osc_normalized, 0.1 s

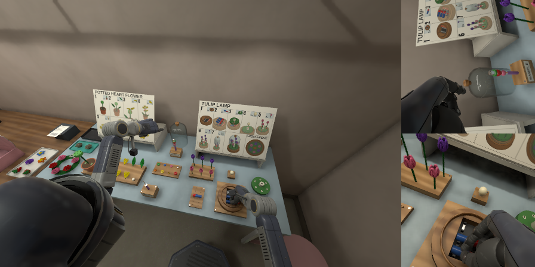R 389 -46 848, -21 30 -93, 98 8 -20, 0, tips 12 40 124, 17 51 125, 6 43 71, -10 41 63, -21 40 57. L 522 449 1054, 46 44 -77, -69 72 0, 72, tips 15 12 123, 16 -105 124, 6 -44 75, -10 -40 66, -22 -39 60. Base. Camera 110 28 1572, 67 22 -71, 32 -95 0

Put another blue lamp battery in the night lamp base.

[-0.014, 0.078, 0.063, -0.028, -0.037, 0.008, 0.78, 0.000, 0.000, 0.000, 0.000, 0.000, 0.000, 0.000, 0.000, 0.000, 0.000, -0.001, 0.009, -0.002, -0.001, 0.009, -0.002, -0.001, 0.002, 0.000, 0.000, 0.000, -0.50, 0.000, 0.000, 0.000, 0.000, 0.000, 0.000, 0.000, 0.000, 0.000, 0.000, 0.000, 0.000, 0.000, 0.000, 0.000, 0.000, 0.000, 0.000]
